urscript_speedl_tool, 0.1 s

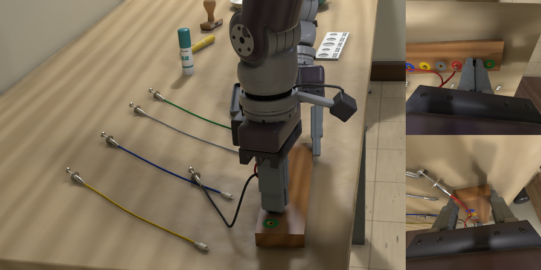R 88 468 882, -10 84 -53, 98 0 -19, 60. L 47 452 719, 0 100 1, -42 1 -91, 6. Camera 489, -5 44 90, 99 10 0

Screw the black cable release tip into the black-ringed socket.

speedl(in_tool([0.000, 0.000, 0.000, 0.00, 0.00, 0.00]), a=5) # right
rq_move(131) # right
speedl(in_tool([0.003, 0.008, 0.000, -0.02, -0.03, 1.70]), a=5) # left
rq_move(254) # left
